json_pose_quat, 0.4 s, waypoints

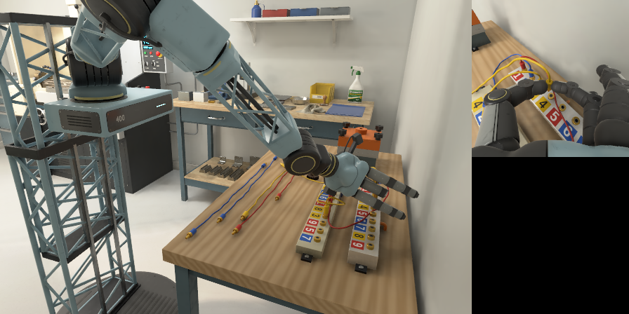R 864 88 979, 68 56 -47, 64 -77 0, 5, tips 0 -17 158, 30 94 176, 0 11 162, -30 94 176. Base. Camera 775 -762 1350, -32 88 -35, 94 34 0
{"arm": {"position": [0.864, 0.088, 0.979], "rotation": [0.175, -0.805, -0.292, -0.485], "gripper": 0.005, "thumb": [0.000, -0.017, 0.158], "index": [0.030, 0.094, 0.176], "middle": [0.000, 0.011, 0.162], "ring": [-0.030, 0.094, 0.176]}, "base": [0.000, 0.000, 0.000]}

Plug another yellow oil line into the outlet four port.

{"arm": {"gripper": 0.000, "thumb": [0.000, -0.008, 0.152], "index": [0.030, 0.093, 0.176], "middle": [0.000, -0.004, 0.152], "ring": [-0.030, 0.094, 0.177]}}
